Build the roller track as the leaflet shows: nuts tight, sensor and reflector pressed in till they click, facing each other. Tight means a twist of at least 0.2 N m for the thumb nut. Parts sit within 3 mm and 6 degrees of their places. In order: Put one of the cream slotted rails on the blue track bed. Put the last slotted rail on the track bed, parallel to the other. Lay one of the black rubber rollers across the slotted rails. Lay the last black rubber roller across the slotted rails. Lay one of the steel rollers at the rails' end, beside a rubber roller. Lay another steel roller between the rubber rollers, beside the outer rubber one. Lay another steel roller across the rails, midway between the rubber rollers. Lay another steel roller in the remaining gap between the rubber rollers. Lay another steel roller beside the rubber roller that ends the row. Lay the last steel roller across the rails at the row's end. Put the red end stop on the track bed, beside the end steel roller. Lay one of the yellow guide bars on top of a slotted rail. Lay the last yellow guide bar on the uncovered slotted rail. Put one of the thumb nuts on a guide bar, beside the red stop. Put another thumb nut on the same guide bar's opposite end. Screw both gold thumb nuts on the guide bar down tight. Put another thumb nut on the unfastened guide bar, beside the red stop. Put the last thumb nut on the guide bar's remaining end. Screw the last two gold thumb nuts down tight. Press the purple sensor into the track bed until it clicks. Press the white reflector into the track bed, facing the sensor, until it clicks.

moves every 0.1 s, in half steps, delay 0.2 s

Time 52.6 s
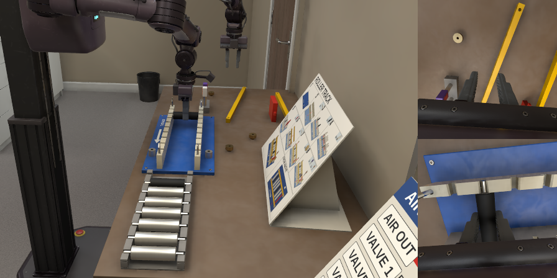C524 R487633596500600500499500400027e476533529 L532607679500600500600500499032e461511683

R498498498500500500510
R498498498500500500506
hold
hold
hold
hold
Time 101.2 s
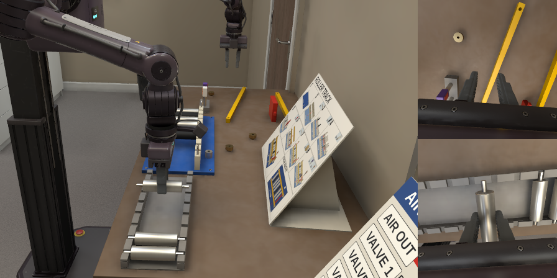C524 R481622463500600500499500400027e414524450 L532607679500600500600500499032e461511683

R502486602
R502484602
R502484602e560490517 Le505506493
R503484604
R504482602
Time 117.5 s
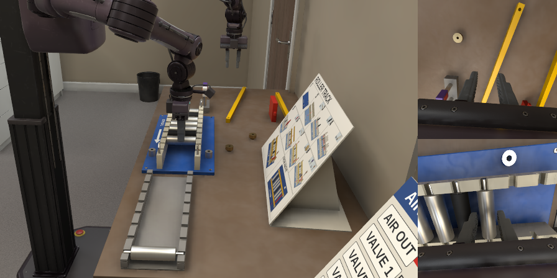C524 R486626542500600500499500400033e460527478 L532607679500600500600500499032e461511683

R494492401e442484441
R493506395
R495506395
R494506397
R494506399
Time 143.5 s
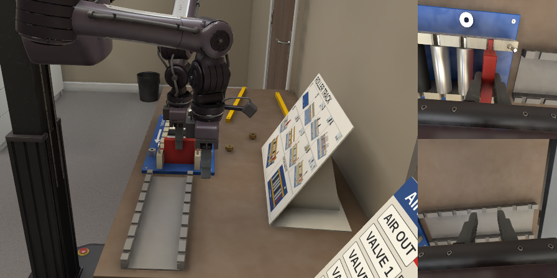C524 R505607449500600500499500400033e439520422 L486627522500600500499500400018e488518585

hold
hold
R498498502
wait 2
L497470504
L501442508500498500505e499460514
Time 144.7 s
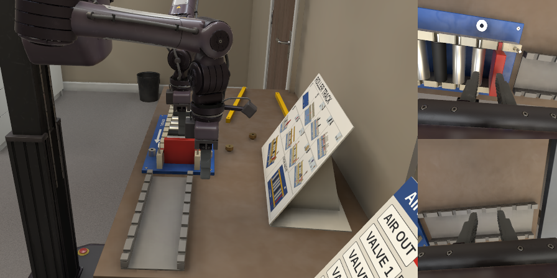C524 R505607448500600500499500400033e439520422 L489615532500600500508500400033e489509600

L534512604500472502500e494502586
L534512604500472500500e488496579
L534510604500472498500
L536512604500472500500
L536512604500472500500
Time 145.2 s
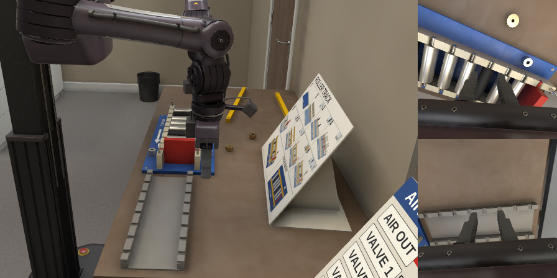C524 R505607449500600500499500400033e439520422 L500618560500600500535500406033e487509625

L535512606502470500500
L536510604502470500500
L536510604500472500500
L536512604500472498500e467522559
L536512604500472498500
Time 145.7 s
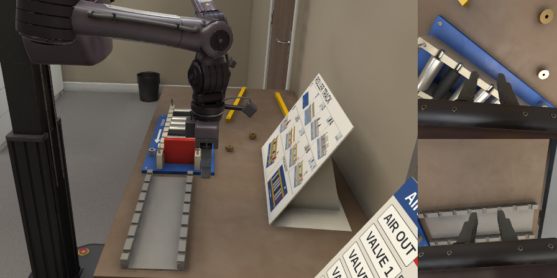C524 R505607449500600500499500400033e439520422 L511621589500600500560500420033e478512645

L534512604500472500500
L536512604500472500500e473524536
L536512604502472500500e478526529
L534510604502470500500
L536510602500470500500
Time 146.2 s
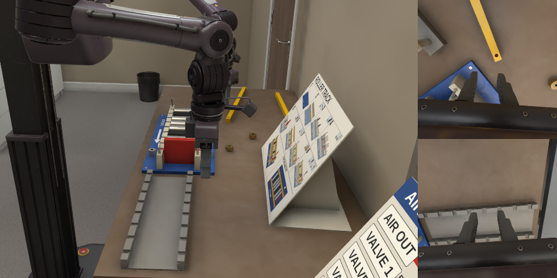C524 R505607449500600500499500400033e439520422 L521625618500600500579500439033e470518657

L536512604500472498500
L536510602500472498500
L534510602500472500500
L533510598500474500500
L526508578502478498500
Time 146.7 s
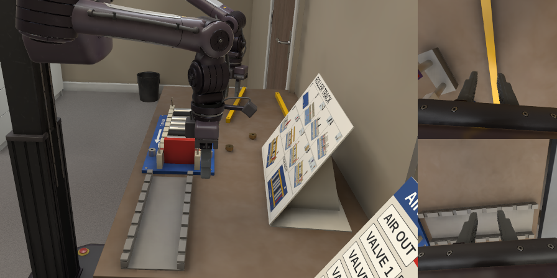C524 R505607449500600500499500400033e439519422 L532628646500600499593500463033e468522659

L520504557502484498500
L509500530500492498500
hold
hold
hold
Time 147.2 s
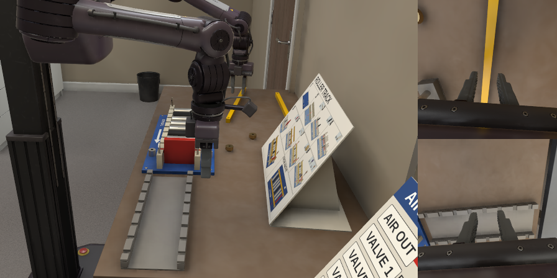C524 R505607449500600500499500400033e439519422 L538630662500600499597500477033e471525657

hold
L498500500
L498508500
L496524499
L496534499
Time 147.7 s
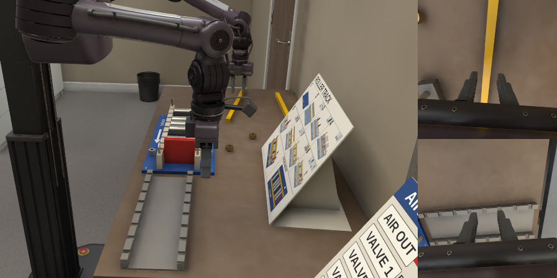C524 R505607449500600500499500400033e439519422 L538631662500600500597500477033e471526656

L496536497
L498532498
L498528500
L496520499
L496508499
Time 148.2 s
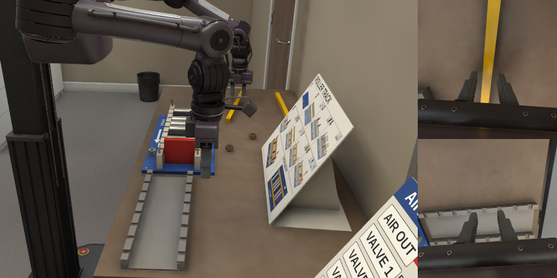C524 R505607449500600500499500400033e439519422 L538640662500600500597500477033e473532653

hold
hold
L496498499500500500467
hold
L498498500
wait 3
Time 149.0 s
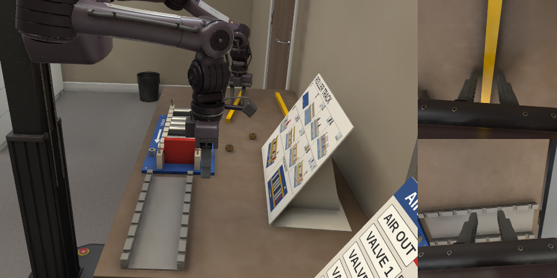C524 R505607449500600500499500400033e439519422 L538641662500600500597500477032e473533653

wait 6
L496498499
hold
hold
L496478499
L496454499
L498430500
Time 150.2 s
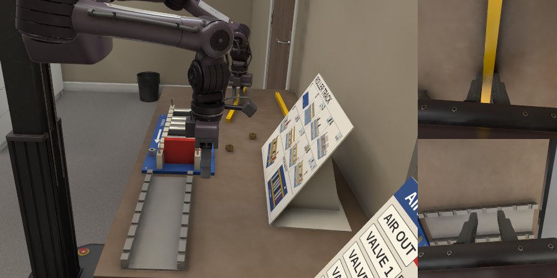C524 R505607449500600500499500400033e439519422 L538641662500600500597500477015e473532654

L498414500
L496410497
L496414499
L498432500
L498454500
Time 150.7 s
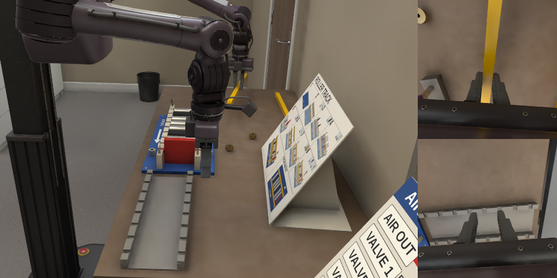C524 R505607449500600500499500400033e439519422 L538621662501600500597499477015e468520660

L498476500
hold
hold
hold
B499500500
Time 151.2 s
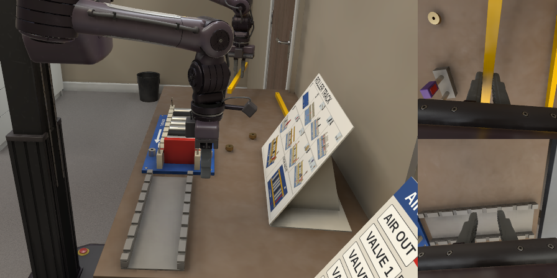C524 R505607449500600500499500400033e439519422 L538612662500600500597500477015e467518660

B490503500
B476507500
L489494502 B464511500
B459513500
B465511500
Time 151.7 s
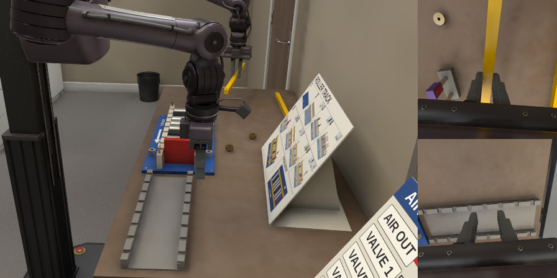C524 R497607451499600500499500400033e429519425 L530613664500600500597500477015e457517664

B479507500
hold
hold
L511502494502500502500
hold
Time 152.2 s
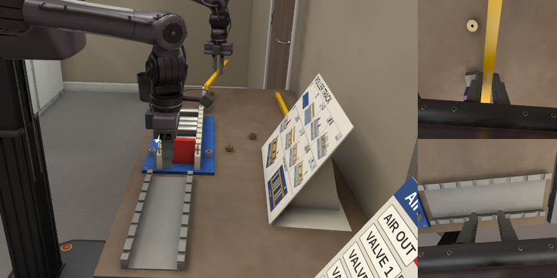C524 R486607456500600500499500400033e421519429 L519613668500600500597500477015e449518666

hold
hold
hold
hold
hold
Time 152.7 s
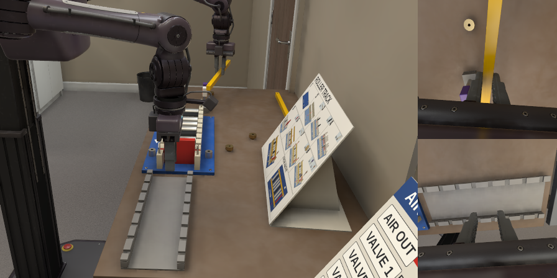C524 R485606455500600500499500400033e420519428 L518612668500600500597499477015e448517667

hold
L484496477500498500500
L470494452
L462496428500496500500
L459498413500494500500
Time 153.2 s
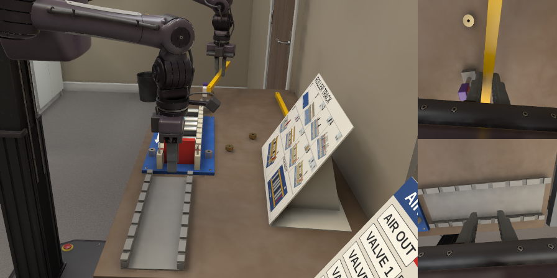C524 R486607455500600500499500400033e420519428 L517612663500600500598500478015e446517668

L458500407500494500500
L458500405498496500500
L456498405498496502500e510498492
L456498407500494502500e514494488
L456498407500494500500
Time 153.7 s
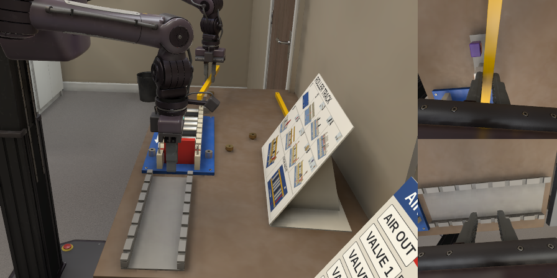C524 R486607455500600500499500400033e420519429 L505612637500600500599500483015e444517670

L456498407500494500500
L456498407
L456500409498496500500
L458500407498494500500e538490460
L458500407500494502500e544478451
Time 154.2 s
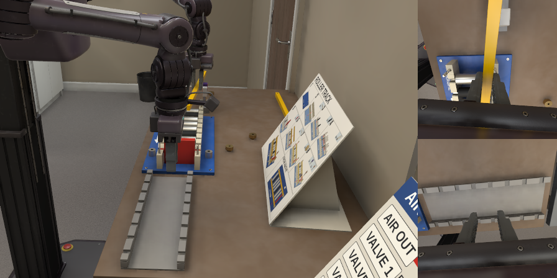C524 R486607455500600500499500400033e420520429 L494612611500600500599500489015e449518665

L458502407500494500500e545492445
L456504409500494500500e543508443
L456504409e542512439
L458506409498496500500e539512434
L458506409498494500500e537512430
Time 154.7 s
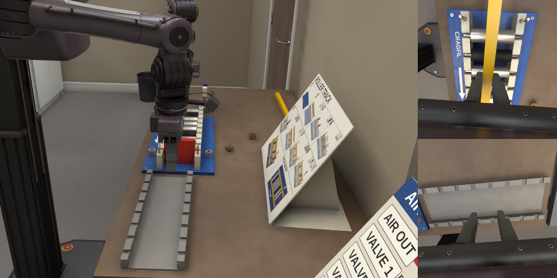C524 R486607455500600500499500400033e420519429 L482614585500600501600500494015e461517650

L459506413500494500500
L468512433500496500500
L477516457
L489508482
L494502497
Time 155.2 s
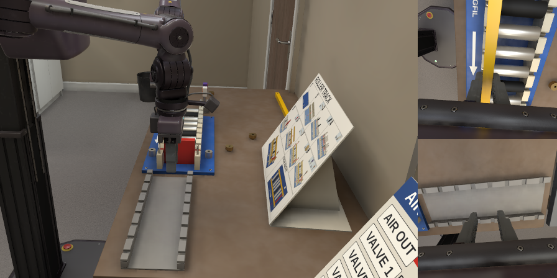C524 R486607455500600500499500400033e420518429 L473617564500600501600500498015e469521633

hold
hold
hold
L500498502
L499500504
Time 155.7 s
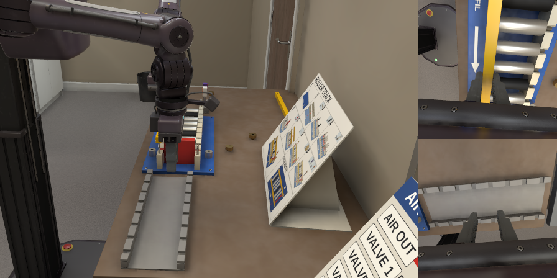C524 R486607455500600500499500400033e420518429 L473617564500600500600500498015e469522632

L499502506498498500500
L499502506
hold
hold
hold
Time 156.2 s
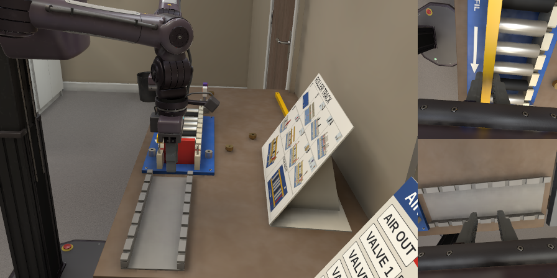C524 R486607455500600500499500400033e420518429 L473618564500600499600500499015e469522633

hold
hold
L497498506
hold
hold
hold
